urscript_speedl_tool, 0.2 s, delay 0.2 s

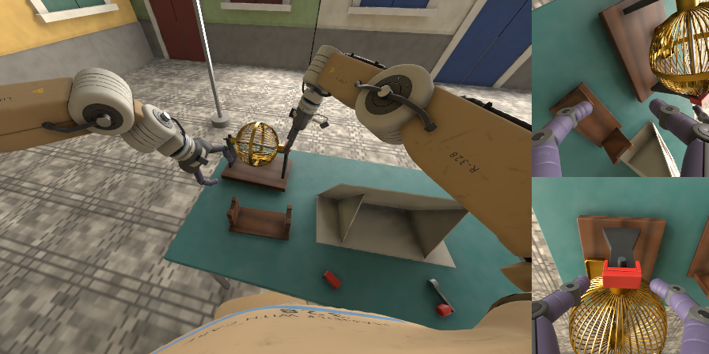R 80 410 517, -30 95 7, -26 -1 -96, 65, tips 0 -41 146, 0 41 147. L -133 392 366, 34 86 38, 55 -51 66, 63, tips 0 40 146, 0 -39 147. Base. Camera 593, 0 76 65, 100 0 0

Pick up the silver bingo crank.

speedl(in_tool([-0.025, 0.000, -0.076, 0.03, 0.00, 0.12]), a=5) # right
rq_move(143) # right
set_thumb([0.000, 0.022, 0.000]) # right
set_index([0.000, -0.024, 0.000]) # right
speedl(in_tool([-0.045, -0.090, 0.005, 0.18, 0.00, 0.39]), a=5) # left
rq_move(128) # left
set_thumb([0.000, 0.000, 0.000]) # left
set_index([0.000, 0.000, 0.000]) # left
set_base([0.000, 0.000, 0.00])
